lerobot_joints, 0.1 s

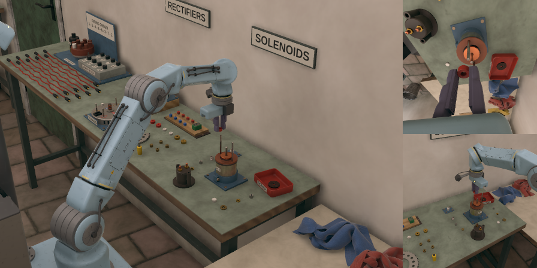R joints -13 39 -4 64 -25 91 72, 658 116 199, 0 0 -100, 100 0 0, 17. Torso joints 488. Camera -399 -1164 1080, 53 70 -48, 79 -61 -1
{"j1.pos": -13.3, "j2.pos": 39.2, "j3.pos": -4.3, "j4.pos": 64.3, "j5.pos": -24.7, "j6.pos": 91.5, "j7.pos": 72.1, "grip.pos": 24, "t1.pos": 487.9}

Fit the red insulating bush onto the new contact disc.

{"j1.pos": -10.9, "j2.pos": 40.0, "j3.pos": -3.6, "j4.pos": 65.8, "j5.pos": -24.0, "j6.pos": 88.7, "j7.pos": 71.4, "grip.pos": 14, "t1.pos": 487.7}
